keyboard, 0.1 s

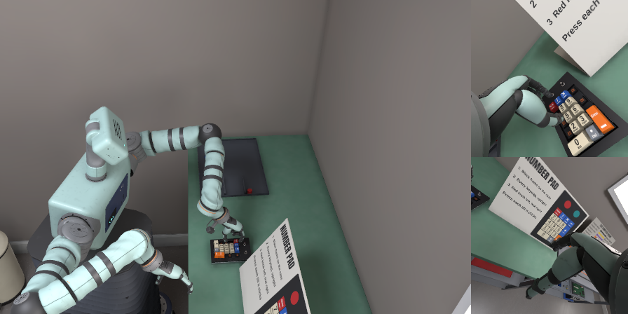R -149 1108 749, 0 100 0, 98 0 -21, 81, tips 13 -10 103, 18 89 104, 3 90 105. L 26 1272 1061, -8 100 -1, -99 -8 -9, 24, tips 13 -16 105, 13 -69 106, 6 -37 62. Camera 1331, 2 63 77, 100 -3 0

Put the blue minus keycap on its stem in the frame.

L> w16 x2 index 0 1 0
